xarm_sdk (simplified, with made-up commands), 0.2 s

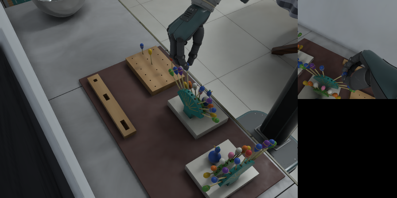R 554 -79 1090, 7 26 -96, 100 -1 7, 2, tips 15 39 124, 24 59 125, 6 53 124, -10 43 56, -22 42 51. Base. Camera 905 301 1585, -32 -52 -79, -85 53 0
arm.set_servo_cartesian([554.1, -79.4, 1089.5, 175.8, -14.8, 90.5])
arm.set_gripper_position(15)
arm.move_thumb(14.9, 39.2, 123.7)
arm.move_index(23.9, 58.6, 125.3)
arm.move_middle(6.2, 53.2, 124.3)
arm.move_ring(-9.8, 42.9, 55.8)
arm.move_little(-21.9, 42.2, 50.7)
base.move(0.0, 0.0, 0.0)

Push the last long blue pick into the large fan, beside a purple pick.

arm.set_servo_cartesian([554.3, -78.8, 1089.1, 175.4, -15.1, 90.6])
arm.set_gripper_position(0)
arm.move_thumb(15.7, 48.5, 120.6)
arm.move_index(21.5, 48.1, 121.5)
arm.move_middle(6.5, 52.7, 124.0)
arm.move_ring(-9.9, 43.2, 55.6)
arm.move_little(-21.5, 42.2, 50.6)
